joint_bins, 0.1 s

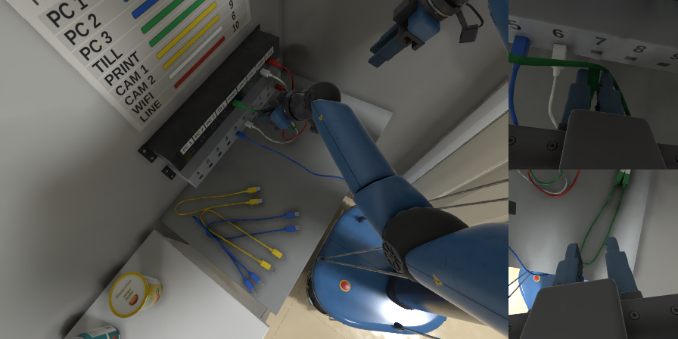R joints 20 -18 140 18 -99 -32, 383 -257 1056, 46 15 -87, 31 -95 0, 28. L joints -39 15 71 -34 -53 52, 587 -67 915, 72 -1 -69, -1 -100 0, 13. Torso joints 804. Base. Camera 308 269 1464, 34 -29 -90, -81 -57 -13

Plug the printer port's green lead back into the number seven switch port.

128 128 128 128 128 128 76 129 130 125 127 130 128 0 128 128 128 128
